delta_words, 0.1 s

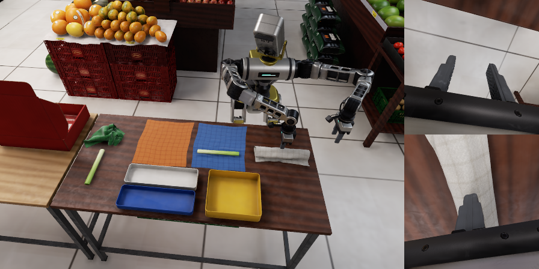R 427 1082 952, 1 100 0, 10 0 99, 0. L 685 1008 953, 0 100 0, 10 0 99, 50. Base. Camera 1159, 0 72 69, 100 0 0

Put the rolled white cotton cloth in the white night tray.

R left 10 up 1 away 1 open 16 L left 8 down 4 near 1 tipaway 0 open 8 B500500500
